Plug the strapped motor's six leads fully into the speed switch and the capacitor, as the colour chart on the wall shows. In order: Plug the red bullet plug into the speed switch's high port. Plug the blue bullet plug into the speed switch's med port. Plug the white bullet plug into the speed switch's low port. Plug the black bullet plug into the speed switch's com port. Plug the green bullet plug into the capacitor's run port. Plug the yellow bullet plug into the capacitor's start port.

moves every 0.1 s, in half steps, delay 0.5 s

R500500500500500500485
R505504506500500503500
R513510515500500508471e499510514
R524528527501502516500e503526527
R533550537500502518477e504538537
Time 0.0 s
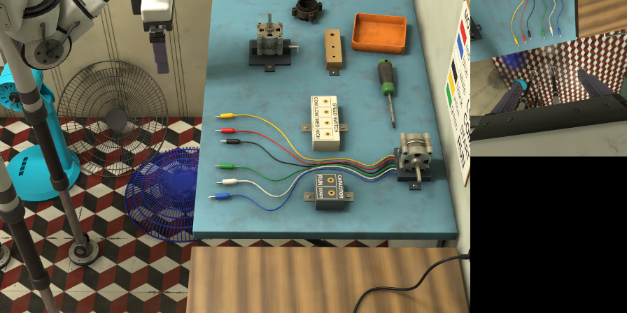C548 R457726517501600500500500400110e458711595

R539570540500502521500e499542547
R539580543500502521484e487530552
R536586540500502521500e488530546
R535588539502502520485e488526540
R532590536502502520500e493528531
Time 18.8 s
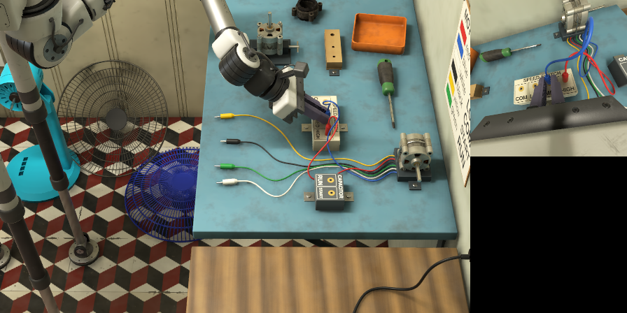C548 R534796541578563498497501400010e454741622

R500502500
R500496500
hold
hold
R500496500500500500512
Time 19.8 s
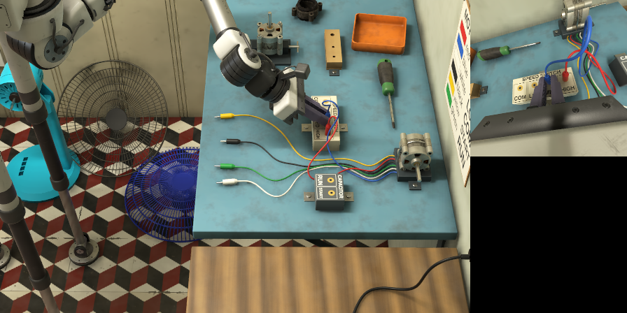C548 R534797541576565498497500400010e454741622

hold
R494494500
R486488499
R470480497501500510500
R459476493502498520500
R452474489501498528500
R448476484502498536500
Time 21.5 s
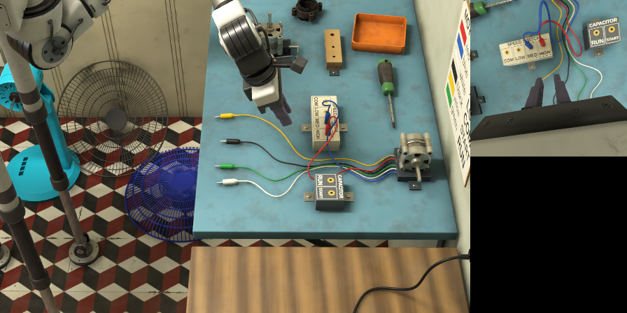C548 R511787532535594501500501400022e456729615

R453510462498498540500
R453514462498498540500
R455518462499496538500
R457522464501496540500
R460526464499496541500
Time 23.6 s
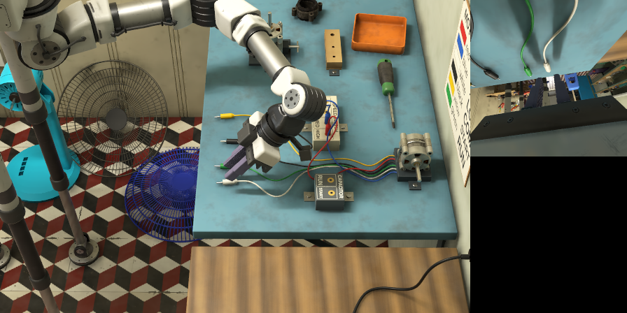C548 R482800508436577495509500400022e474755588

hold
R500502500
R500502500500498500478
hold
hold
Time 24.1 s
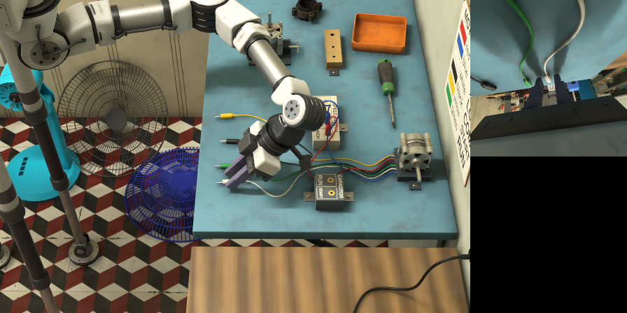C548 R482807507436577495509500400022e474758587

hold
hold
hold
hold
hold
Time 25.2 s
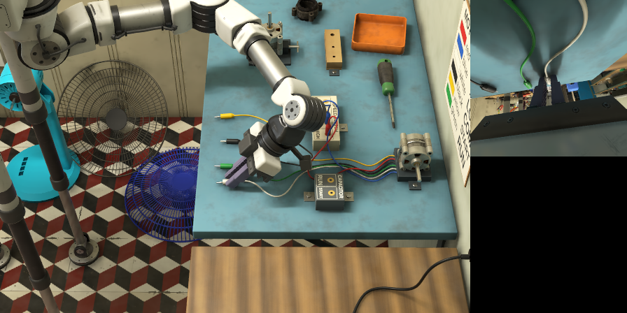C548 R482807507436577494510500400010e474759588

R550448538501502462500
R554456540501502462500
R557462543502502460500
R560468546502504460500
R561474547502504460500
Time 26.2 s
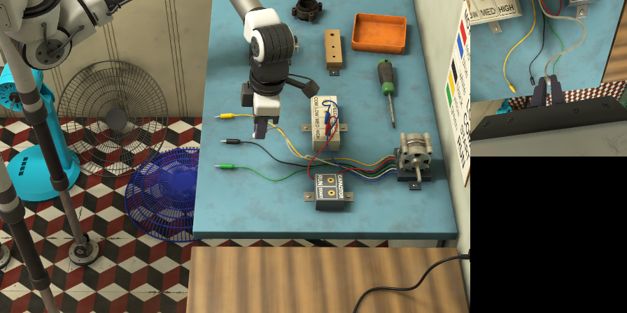C548 R499785521492600499504500400010e465732602

R562506549499504460500
R562514549499502460500
R560524546499502460500
R553532541499502460500
R539538532499504460500
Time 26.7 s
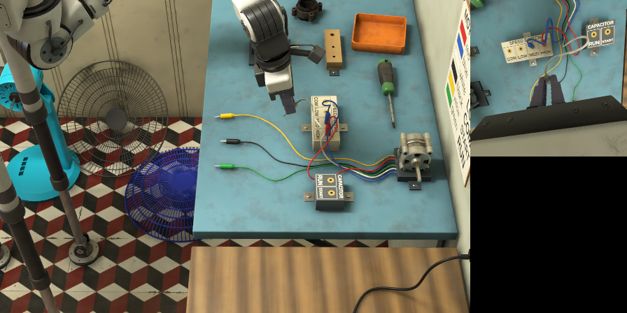C548 R516781534527596500502500400010e457728612

R526538520499504460500
R511532509499502469500
R504520502500502479500
R500512500
hold
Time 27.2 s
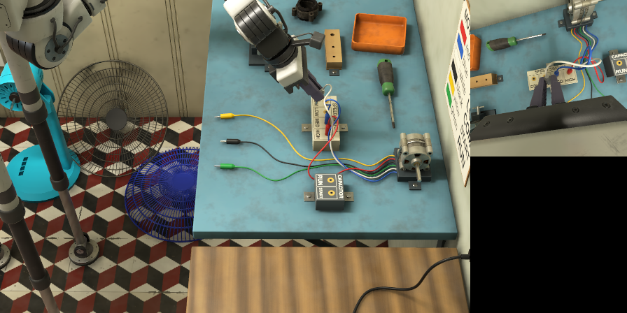C548 R531785546559581499499500400010e450732623

R500504500
R500502500500500500500
hold
hold
hold
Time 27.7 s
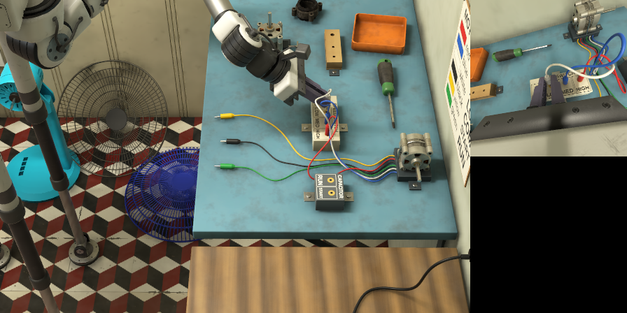C548 R535792549576565498497500400010e448740628

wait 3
R500502500
R500506500
R500512500
R500516500
R500518500
R500522500
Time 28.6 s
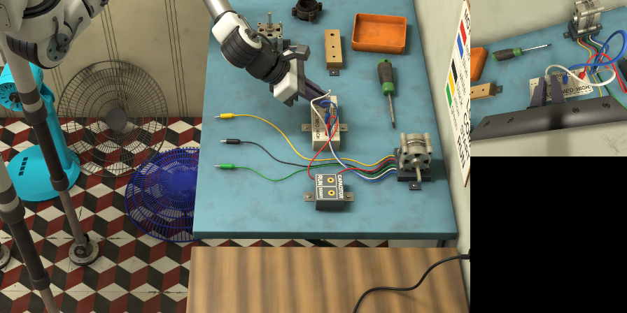C548 R535793549576565498497500400010e448740628

R500528500
R500530500500500503500
R500536500500500506500
hold
hold
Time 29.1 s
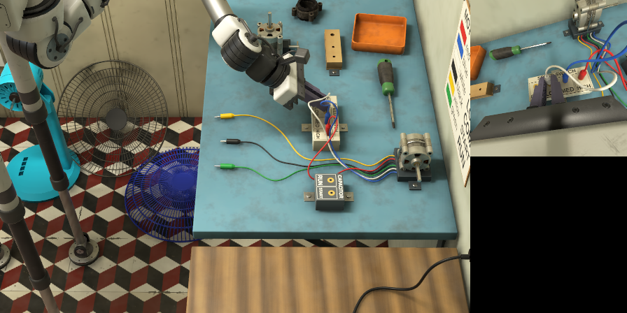C548 R535795549577564498497500400010e448741628

R500518500
R500508500500500506500
R500500500
R500496500
R500494500
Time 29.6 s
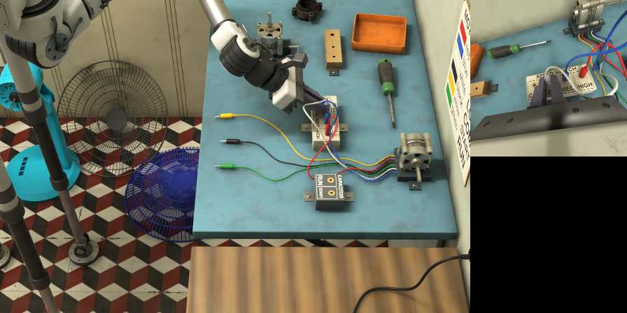C548 R535797549578563498497500400010e448744628

hold
hold
hold
hold
hold
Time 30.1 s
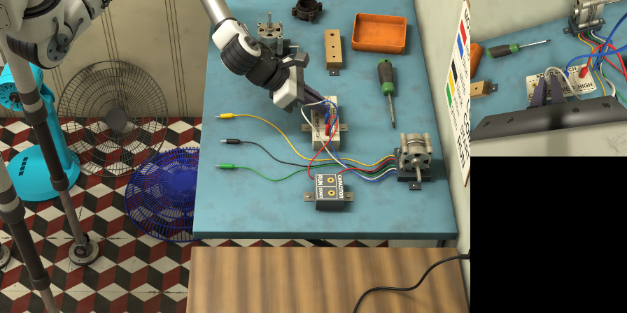C548 R535797549576564497497500400010e448743628

hold
hold
hold
R500494500500500497512
hold
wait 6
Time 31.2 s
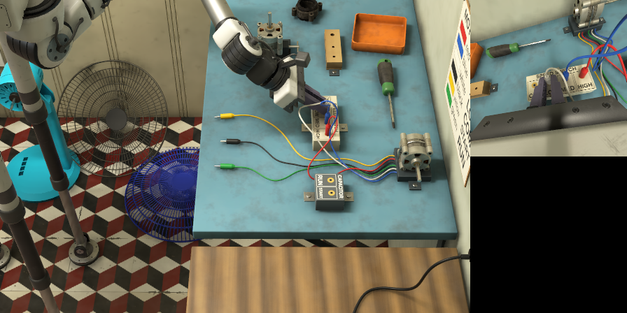C548 R535797549576565497497500400010e448742628

hold
R494496500
R486490499500500503500
R476482500501500510500
R465476499500500518500
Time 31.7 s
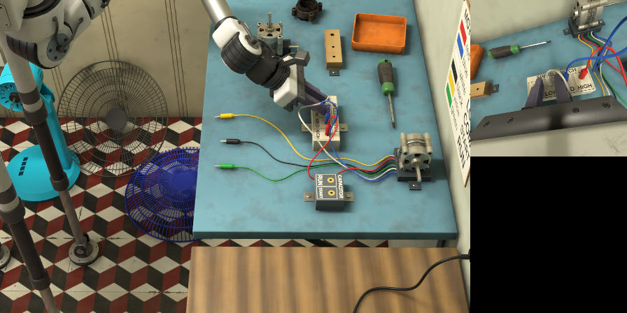C548 R535796549577564497497500400022e448742628

R458476498501500528500
R453478496502500536500e495462494
R454480493503502540500e502470487
R452482492502502541500
R450486489502502541500
R448490487501500540500
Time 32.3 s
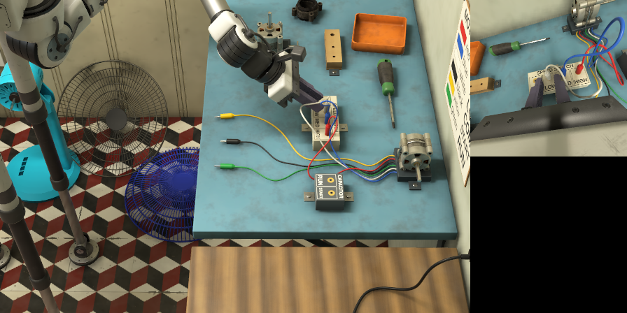C548 R530793549572569498497500400022e447738628

R448492487501500540500
R450496489502502541500
R448500487503502540500
R450502486503500540500
R448504484503500540500
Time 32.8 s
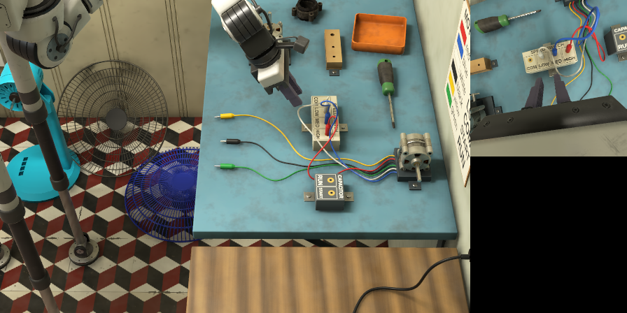C548 R517788547545589498496500400022e447730626

R451508485503502540500
R451512485503502540500
R453516483503500540500
R453520483503500540500
R454524485502502538500
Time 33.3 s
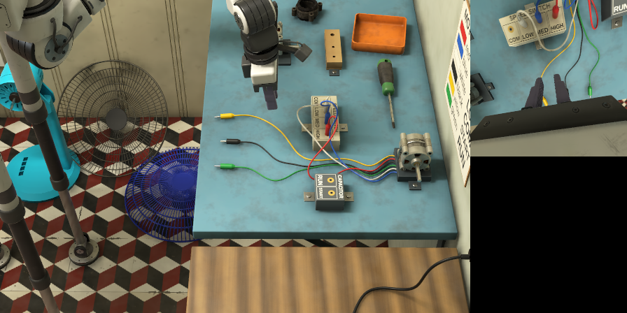C548 R504787543511599499495500400022e451729620

R458528486502502538500
R465532488503500540500
R475534490503500540500e526532469
R485530492504502537500e523512463
R493520495503502530500e517504468
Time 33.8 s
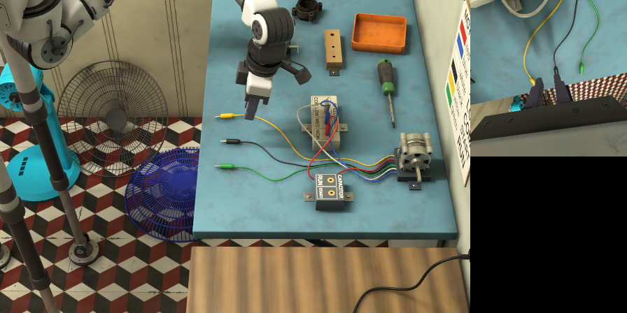C548 R492791539476597502494500400022e458733614

R497512500502500520500e513508478
R500508500501500510500e505502490
Re502492493
R500500500
hold
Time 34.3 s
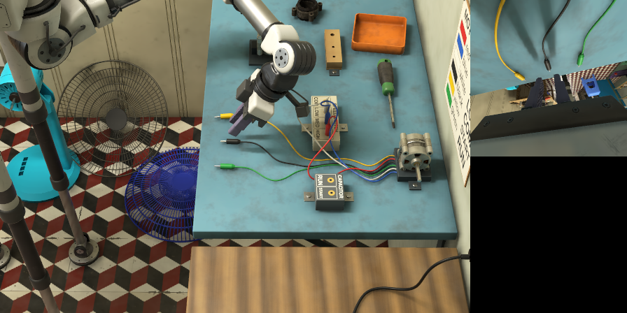C548 R484798536444583504493500400022e465741606

hold
hold
R500512500
R501526499500498500500
R501532499
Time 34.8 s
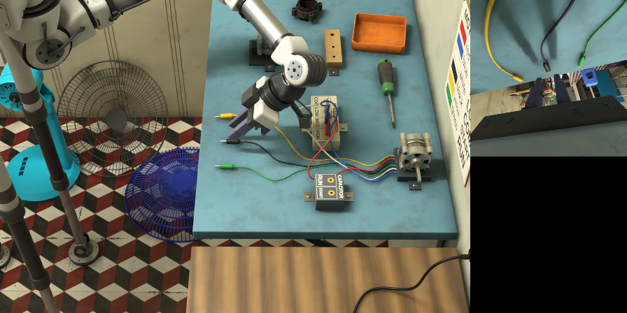C548 R483800536436577505492500400022e467741603

R500530500
R500522500
R500514500501500501500
hold
hold
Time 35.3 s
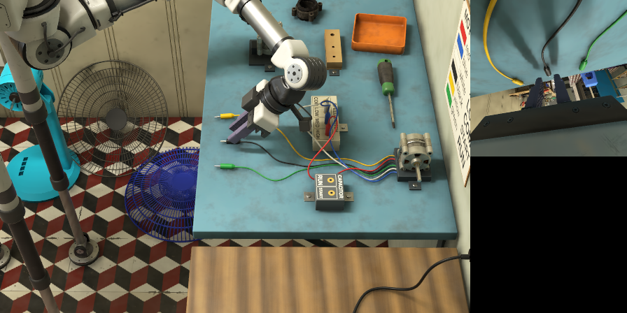C548 R484803536436577504493500400022e467742603

hold
R500502500500500500478
hold
hold
hold
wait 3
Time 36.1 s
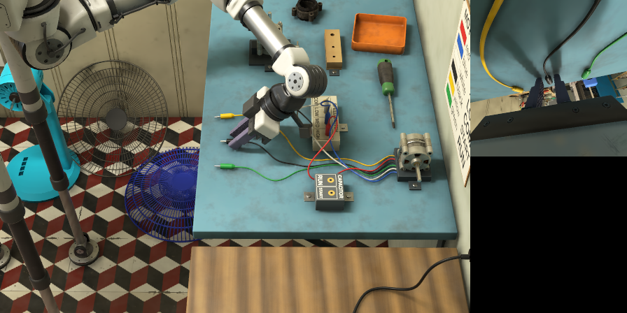C548 R484807536435576504493500400022e468745602

hold
R500492500499500490500
R501480501500500479500
R508460503499500469500e474442528
R517446507498500464500e470432527
R526438511495500461500
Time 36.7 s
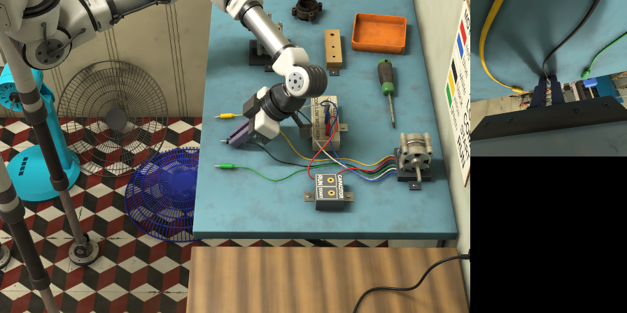C548 R484807535435576504493500400010e468745602

R535440515495500461500
R546446518498500462500
R550454520498500462500e472472525
R554462521497498460500e476494533
R557466524497498460500e476496533
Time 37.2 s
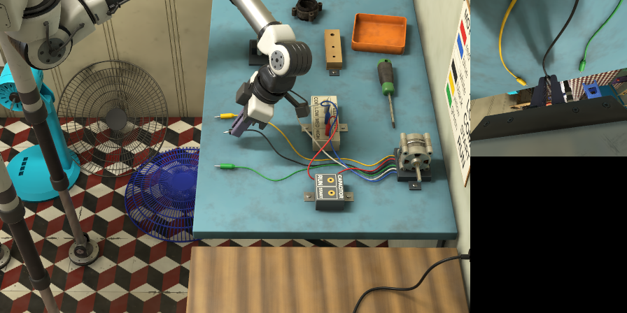C548 R486799536455589504493501400010e463735607

R562472525498498462500e477498528
R562476525499500460500e483514529
R564482526498500459500e481518530
R565486528497500460500
R567492526498498462500
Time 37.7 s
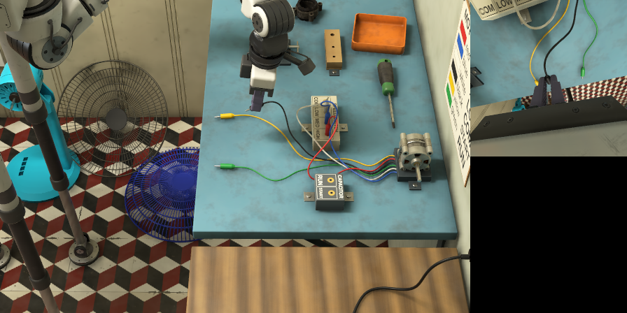C548 R498786542489599501494500400010e455726614

R567498526498498462500
R565506528498500459500
R564512526498500459500
R560524525498498459500
R551534521499498460500
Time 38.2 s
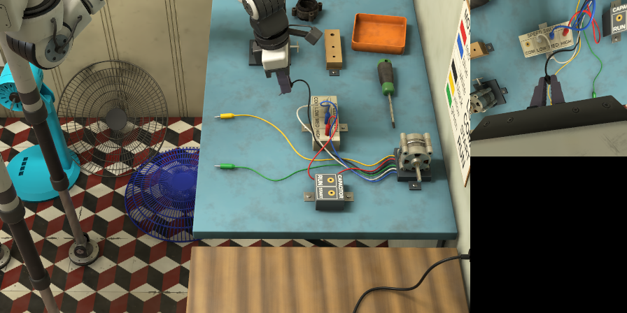C548 R515781549524597499495501400010e450728622

R536540516498500462500
R522538510498500462500
R510530505499500469500
R503520500500500479500e494518511
R500510500499500490500e499504501
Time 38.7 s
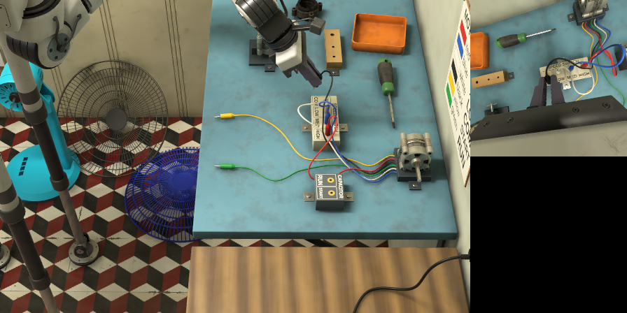C548 R531784555556583499497501400010e445731628

hold
R500502500
R500502500
hold
hold
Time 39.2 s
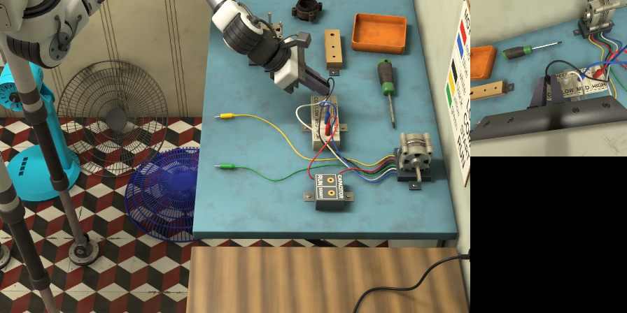C548 R535792557576565498497501400010e442739632

hold
R499504499
R499506499
R499510499
R499512499
R500514500
R500518500
R500522500
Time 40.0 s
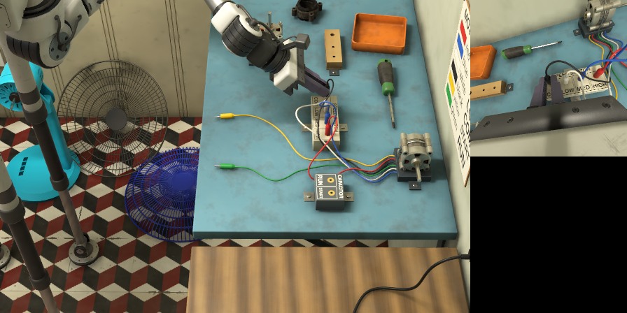C548 R535793557576565498497501400010e442740633

R500528500
R500532500
R500534500500500506500
R500530500
R500528500
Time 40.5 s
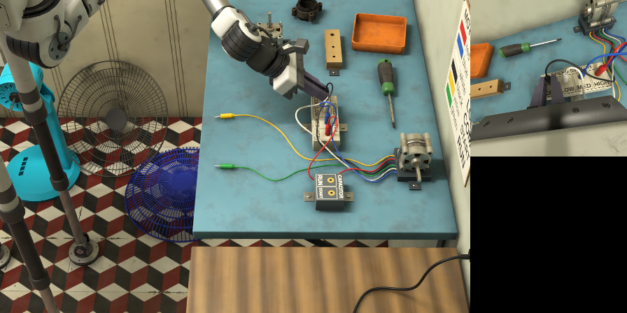C548 R535796557576564498497501400010e443742633

R500520500501500507500
R500510500
R500502500500500506500
R500498500
R500496500
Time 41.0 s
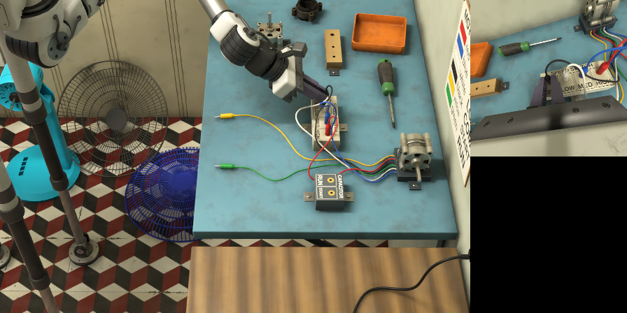C548 R535797557578563498497501400010e443744633

hold
R499496499
hold
R499496499501500499512
hold
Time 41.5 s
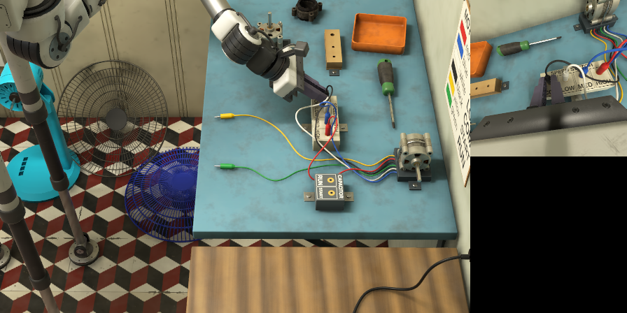C548 R535797557576565498497501400010e443743633

hold
hold
hold
hold
hold
R493496501
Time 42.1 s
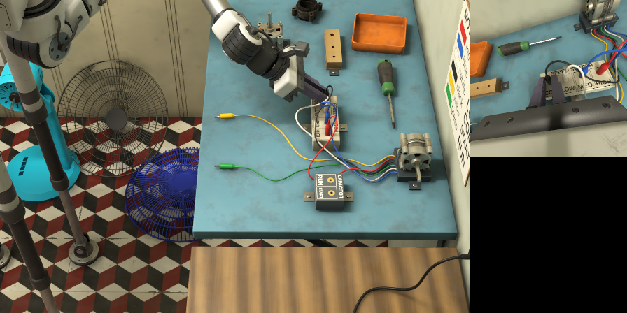C548 R535797557576565499497501400020e443742632

R484488501499500501500
R470478497500500508500
R459472491500500518500
R450472483503500530500
R446476479502500538500
R443480473501502540500
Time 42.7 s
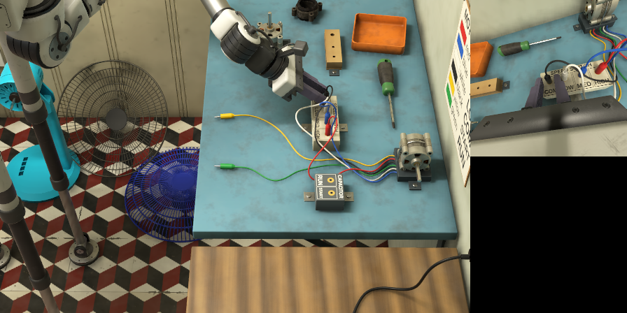C548 R534796557576565498497501400022e443742633

R444484470501502540500
R445490466503502540500e524484473
R447492462503500540500
R447496462502500541500
R447498462502500541500
